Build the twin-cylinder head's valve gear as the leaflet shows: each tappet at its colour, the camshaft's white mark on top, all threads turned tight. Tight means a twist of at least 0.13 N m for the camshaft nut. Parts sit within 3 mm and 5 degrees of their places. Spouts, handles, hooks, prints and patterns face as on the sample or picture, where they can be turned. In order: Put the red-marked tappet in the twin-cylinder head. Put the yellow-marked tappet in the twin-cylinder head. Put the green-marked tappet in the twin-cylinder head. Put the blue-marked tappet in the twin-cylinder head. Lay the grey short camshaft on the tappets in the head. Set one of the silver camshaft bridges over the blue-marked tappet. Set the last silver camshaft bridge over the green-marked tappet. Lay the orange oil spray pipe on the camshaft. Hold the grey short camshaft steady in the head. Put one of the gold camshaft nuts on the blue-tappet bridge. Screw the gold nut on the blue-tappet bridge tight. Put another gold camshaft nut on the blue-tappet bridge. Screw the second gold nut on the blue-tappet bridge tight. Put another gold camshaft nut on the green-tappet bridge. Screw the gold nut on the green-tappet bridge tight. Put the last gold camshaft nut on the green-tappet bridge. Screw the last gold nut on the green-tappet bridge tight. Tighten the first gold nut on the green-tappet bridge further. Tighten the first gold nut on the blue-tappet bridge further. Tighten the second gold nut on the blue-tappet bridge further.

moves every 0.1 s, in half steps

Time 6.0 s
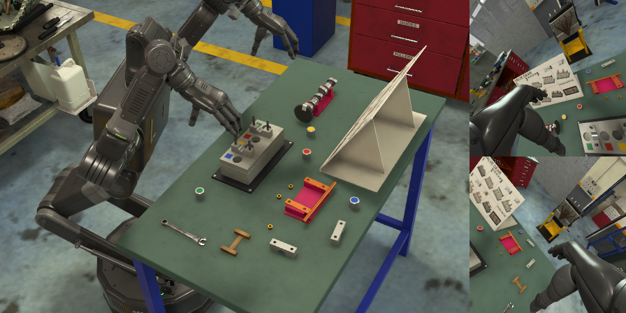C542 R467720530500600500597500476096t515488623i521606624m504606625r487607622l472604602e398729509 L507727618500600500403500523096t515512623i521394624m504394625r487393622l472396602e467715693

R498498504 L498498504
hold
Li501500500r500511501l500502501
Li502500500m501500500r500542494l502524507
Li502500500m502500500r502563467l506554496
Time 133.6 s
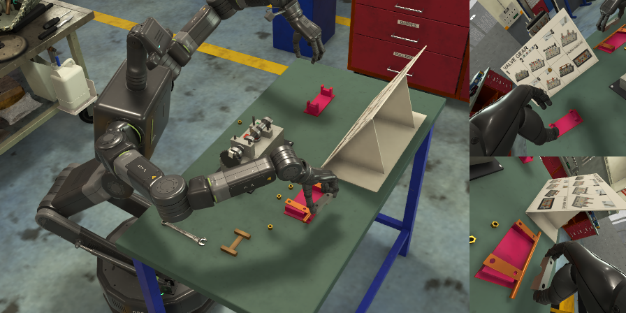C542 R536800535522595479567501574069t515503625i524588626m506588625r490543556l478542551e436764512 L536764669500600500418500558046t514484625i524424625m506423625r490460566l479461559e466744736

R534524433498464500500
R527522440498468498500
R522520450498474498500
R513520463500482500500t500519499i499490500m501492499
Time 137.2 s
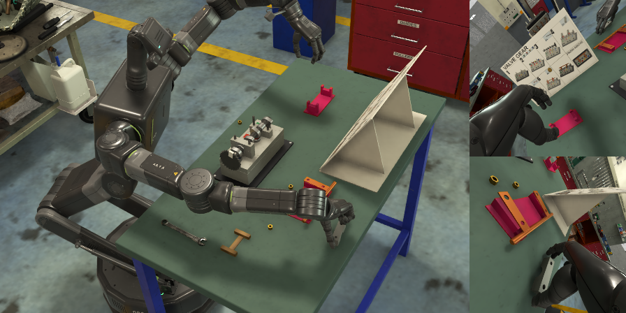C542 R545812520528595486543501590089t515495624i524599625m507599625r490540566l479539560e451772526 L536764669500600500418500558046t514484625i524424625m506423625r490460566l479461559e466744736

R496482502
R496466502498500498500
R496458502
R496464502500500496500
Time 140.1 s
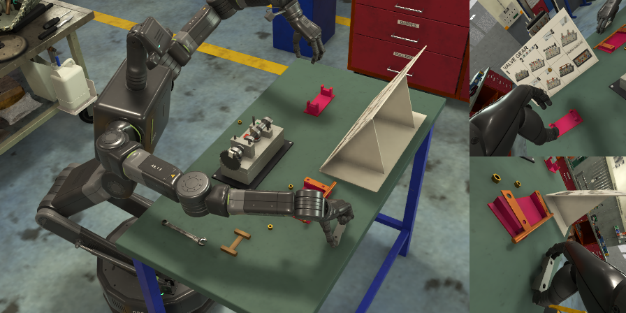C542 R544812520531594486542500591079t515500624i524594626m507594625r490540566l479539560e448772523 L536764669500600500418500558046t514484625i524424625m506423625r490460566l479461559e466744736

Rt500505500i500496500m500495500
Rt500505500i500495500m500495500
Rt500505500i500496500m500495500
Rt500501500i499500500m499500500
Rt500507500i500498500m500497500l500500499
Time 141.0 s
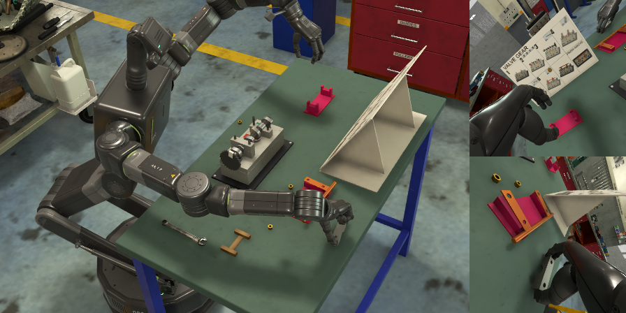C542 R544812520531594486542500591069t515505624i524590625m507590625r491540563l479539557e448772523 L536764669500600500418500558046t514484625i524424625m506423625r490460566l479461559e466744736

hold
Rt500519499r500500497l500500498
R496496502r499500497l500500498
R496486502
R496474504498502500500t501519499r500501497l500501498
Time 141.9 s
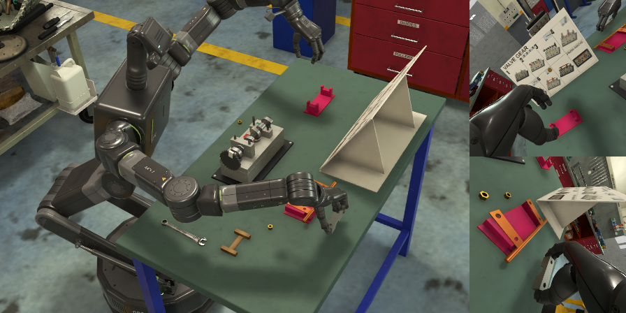C542 R541805526528594481553501585069t515505624i524590625m507590625r490541557l479541552e440768515 L536764669500600500418500558046t514484625i524424625m506423625r490460566l479461559e466744736

R461468577502538500500
R461468579502538500500r500502499l500501499
R461468579502538500500
R461470577502538500500
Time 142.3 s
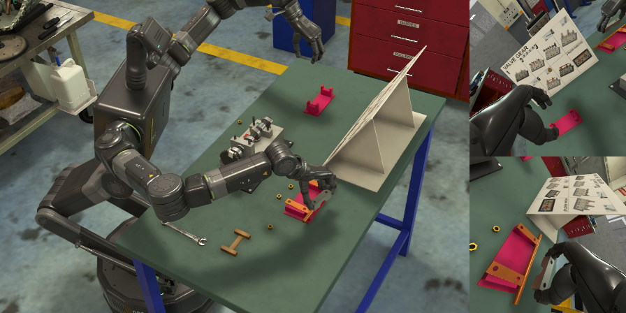C542 R533799542522594475574500567069t515505624i524590625m507590625r490543556l478542551e433760510 L536764669500600500418500558046t514484625i524424625m506423625r490460566l479461559e466744736

R461470577502538500500
R461468577502540500500
R461466577502540500500e514448529 Le502502498
R461468575502540502500
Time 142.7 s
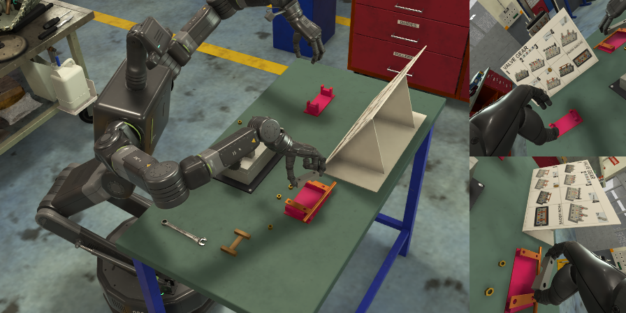C542 R524792558515594470590500544069t515505624i524590625m507590625r490543556l478542551e433750513 L536764669500600500418500558046t514484625i524424625m506423625r490460566l479461559e466744736

R461468575502540502500
R461468575502538500500
R461468575500538500500
R462468573500538500500
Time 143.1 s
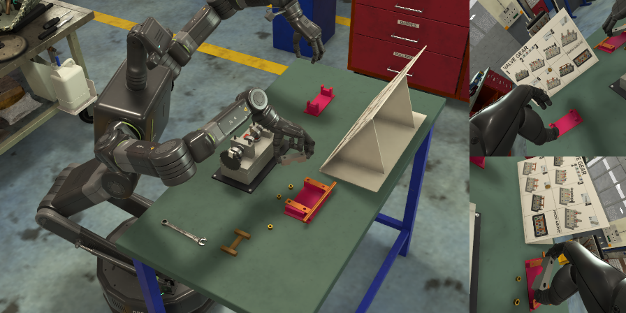C542 R516786573506594468599500517069t515505624i524589625m507590625r490543556l478542551e439740523 L536764669500600500418500558046t514484625i524424625m506423625r490460566l479461559e466744736

R461468575502540500500e528448573
R462468573502540500500e525452576
R462468573500538500500
R464470571500538500500
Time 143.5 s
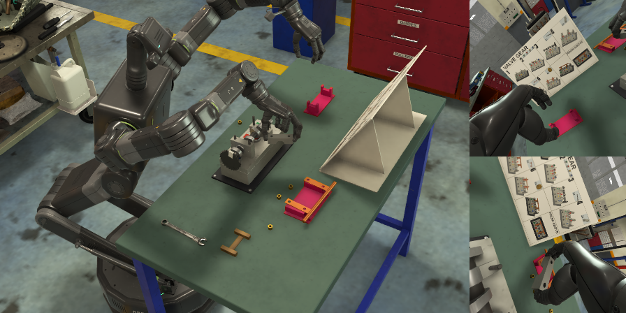C542 R508780589496595468599500488069t515505624i524589625m507590625r490543556l478542551e444731539 L536764669500600500418500558046t514484625i524424625m506423625r490460566l479461559e466744736

R462470571500538500500
R462470571502538500500
R462472569502536500500e510472589
R466478563500534500500e501470586
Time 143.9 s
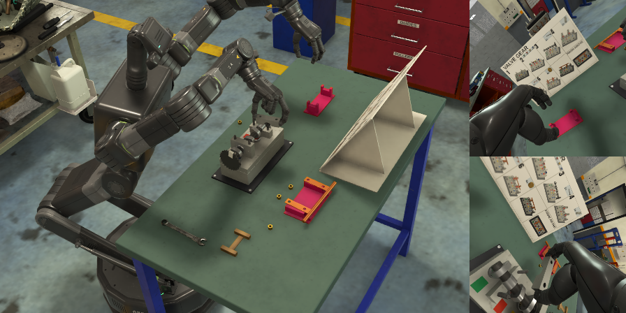C542 R500774605488595471592500462069t515505624i524589625m507590625r490543556l478542551e447724557 L536764669500600500418500558046t514484625i524424625m506423625r490460566l479461559e466744736

R471486554500528500500e500478574
R476494540500522500500
R484504523500514500500
R491514509
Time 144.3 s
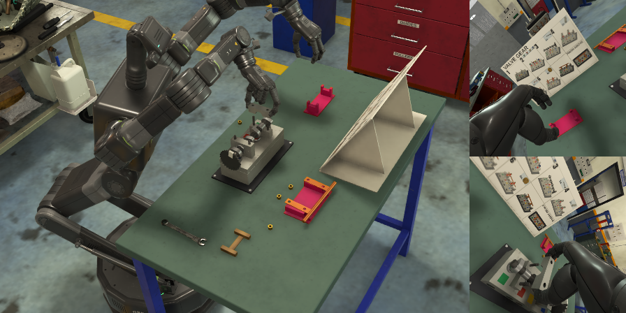C542 R495773614483595473585500447069t515505624i524589625m507590625r490543556l478542551e447721569 L536764669500600500418500558046t514484625i524424625m506423625r490460566l479461559e466743736

R496516500502502500500
R498510498
R498506498500500500500
R498504500e510512503
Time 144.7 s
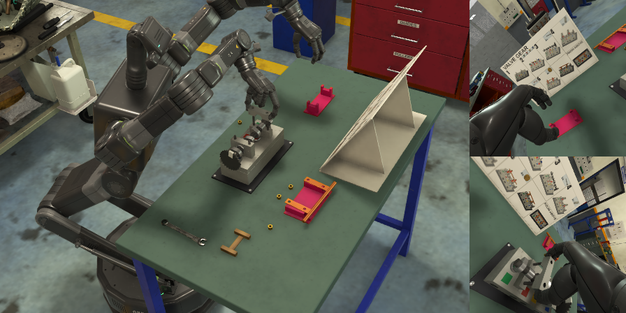C542 R495776614483595474584500446069t515505624i524589625m507590625r490543556l478542551e448723569 L536764669500600500418500558046t514484625i524424625m506423625r490460566l479461559e466744736

Re508512497
R498500498
hold
hold
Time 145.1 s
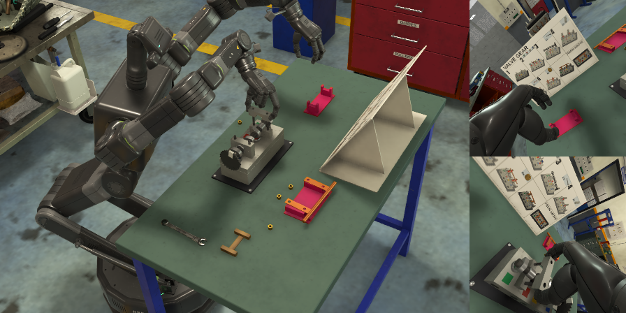C542 R495777614483595473584500446069t515505624i524589625m507590625r490543556l478542551e449724568 L536764669500600500418500558046t514484625i524424625m506423625r490460566l479461559e466744736

hold
hold
hold
R498498498
R498498496
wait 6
R498500500t502519499m499490499
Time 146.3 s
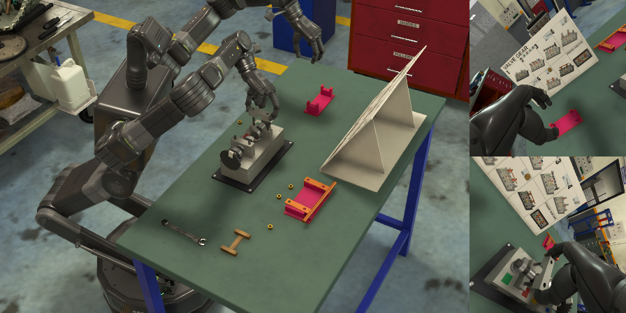C542 R495777614483595473584500446069t515505624i524589625m507590625r490543556l478542551e449724568 L536764669500600500418500558046t514484625i524424625m506423625r490460566l479461559e466744736

R496502500
R496502500
R498502498
R498504498
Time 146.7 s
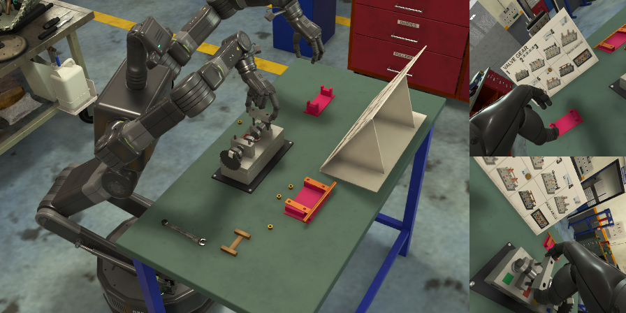C542 R495778614483595473584500446069t516505624i524590625m506589625r490543556l478542551e449724568 L536764669500600500418500558046t514484625i524424625m506423625r490460566l479461559e466744736

R498506498
R498506498
R496506498
R496506498
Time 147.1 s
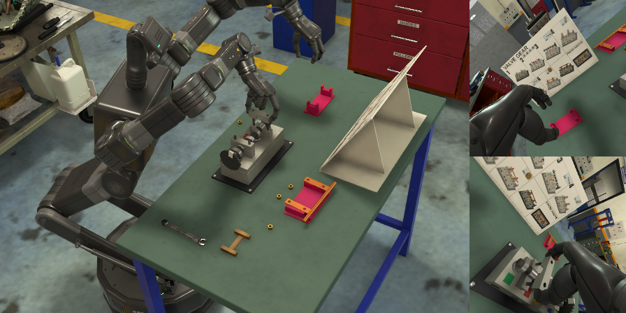C542 R495779614483595473584500446069t515505624i523590625m506589625r490543556l478542551e450725568 L536764669500600500418500558046t514484625i524424625m506423625r490460566l479461559e466744736

hold
hold
hold
R496498500
R496492500t500519499
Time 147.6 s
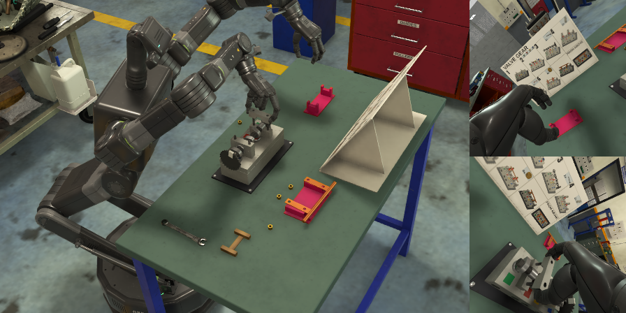C542 R495779614482595474584500446069t515505624i523589625m506589625r490543556l478542551e450725568 L536764669500600500418500558046t514484625i524424625m506423625r490460566l479461559e466744736

R496490498
R498488498
R498490500
hold
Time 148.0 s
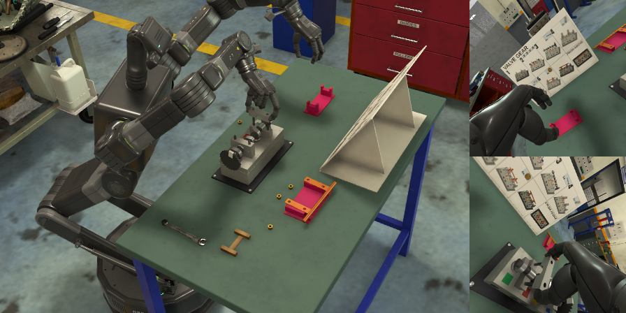C542 R495777614483595473584500446069t515505624i523589625m506589625r490543556l478542551e449724568 L536764669500600500418500558046t514484625i524424625m506423625r490460566l479461559e466744736

R496496498
hold
hold
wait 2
R498498500
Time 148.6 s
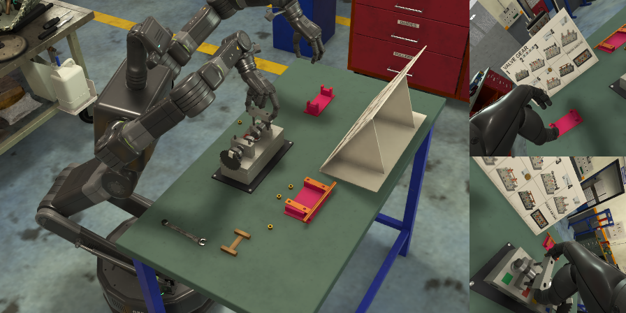C542 R495777614483595473584500446069t515505624i523589625m506589625r490543556l478542551e449724568 L536764669500600500418500558046t514484625i524424625m506423625r490460566l479461559e466744736

R498500500
R498502500
R498502500
R498504498
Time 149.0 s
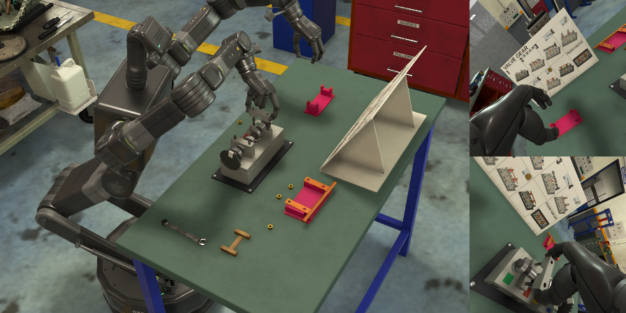C542 R495778615483595473584500446069t515505624i523589625m506589625r490543556l478542551e450725568 L536764669500600500418500558046t514484625i524424625m506423625r490460566l479461559e466744736

R496506498
R496506498t499519499
R498506498
hold
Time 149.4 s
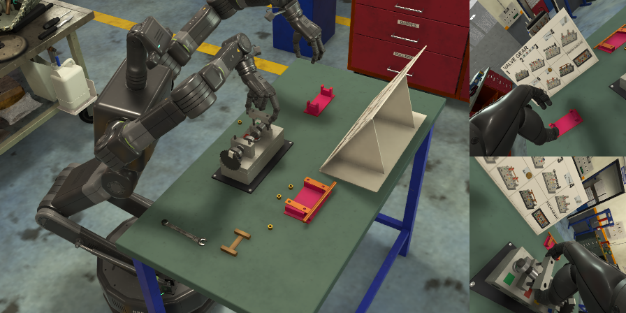C542 R495780614483595473584500446069t514505624i523589625m506589625r490543556l478542551e450725568 L536764669500600500418500558046t514484625i524424625m506423625r490460566l479461559e466744736

R498502500
hold
hold
R496504500
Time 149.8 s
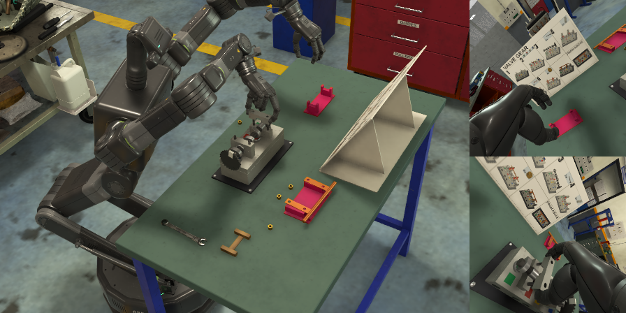C542 R495780614483595473584500446069t514505624i523589625m506589625r490543556l478542551e450725568 L536764669500600500418500558046t514484625i524424625m506423625r490460566l479461559e466744736

R496512500
R498520500e512518495
R498524500e521530494
R496524498e519528494
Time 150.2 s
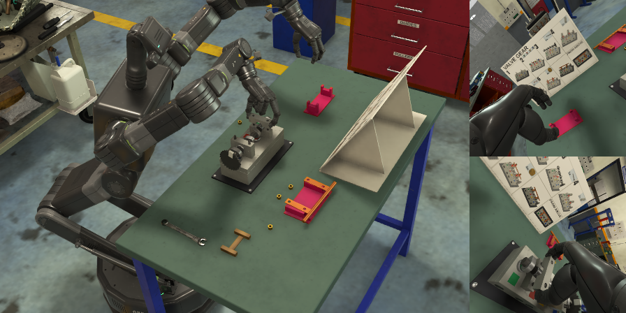C542 R495785614483595473584500446069t513505624i523589625m506590625r490543556l478542551e453729567 L536764669500600500418500558046t514484625i524424625m506423625r490460566l479461559e466744736

R496518498
R498510500
R498506500t502519499
hold
